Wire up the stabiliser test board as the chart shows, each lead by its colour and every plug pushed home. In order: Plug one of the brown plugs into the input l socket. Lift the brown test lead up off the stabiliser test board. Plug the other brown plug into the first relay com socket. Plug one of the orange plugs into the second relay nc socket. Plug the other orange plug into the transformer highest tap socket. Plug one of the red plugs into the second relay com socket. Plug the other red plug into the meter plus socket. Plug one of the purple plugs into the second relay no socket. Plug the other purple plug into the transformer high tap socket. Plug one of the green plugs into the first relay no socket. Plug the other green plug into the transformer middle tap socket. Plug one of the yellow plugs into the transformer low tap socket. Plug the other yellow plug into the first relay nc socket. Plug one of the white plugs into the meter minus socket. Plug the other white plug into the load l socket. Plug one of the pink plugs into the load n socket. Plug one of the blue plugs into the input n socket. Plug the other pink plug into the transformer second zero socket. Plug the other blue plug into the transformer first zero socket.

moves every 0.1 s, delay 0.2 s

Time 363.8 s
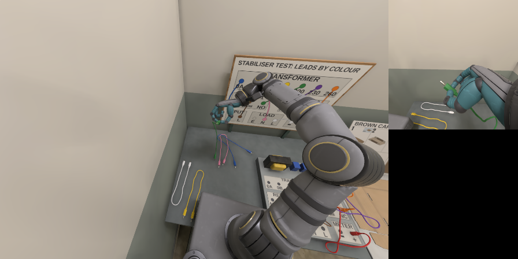C550 R525591338467570436411500546002t516528590i515546592m506538552e571557280

hold
Rt501511495i503490493
Rt500507497i501493496
Rt500505498i501495497
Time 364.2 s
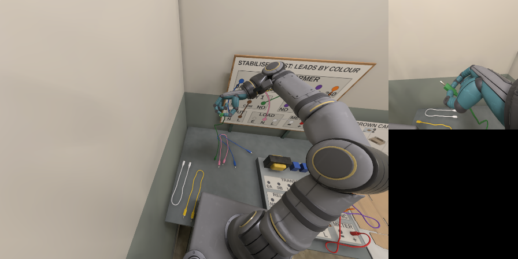C550 R525581336463566435413500550002t516528590i515546592m506538552e570555278

hold
B493499500
B480498500
B465497500
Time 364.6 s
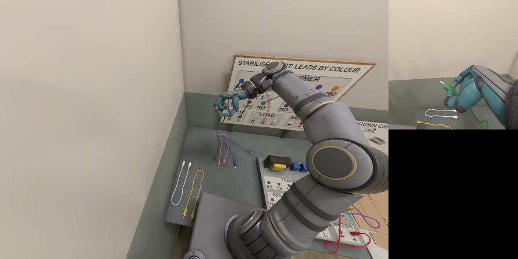C550 R525581336463566435413499549002t515527591i515546592m506538552e570555278

B453496501
B445495501
R501499499 B442494500
B445495500
